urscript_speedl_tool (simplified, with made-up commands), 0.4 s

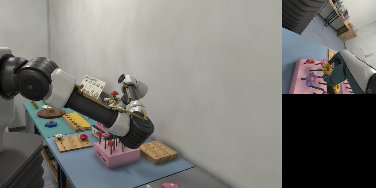R -108 403 1064, -1 97 26, -100 0 -6, 21, tips 15 20 125, 15 69 125, 7 45 64, -10 42 58, -22 41 52. Base. Camera 587, 1 22 98, 100 -5 0

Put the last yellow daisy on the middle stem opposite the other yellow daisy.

speedl(in_tool([0.009, -0.007, 0.016, 0.00, 0.00, 0.00]), a=5)
rq_move(239)
set_thumb([0.000, 0.000, 0.000])
set_index([0.000, 0.000, 0.000])
set_middle([0.000, 0.000, 0.000])
set_ring([0.000, 0.000, 0.000])
set_little([0.000, 0.000, 0.000])
set_base([0.000, 0.000, 0.000])
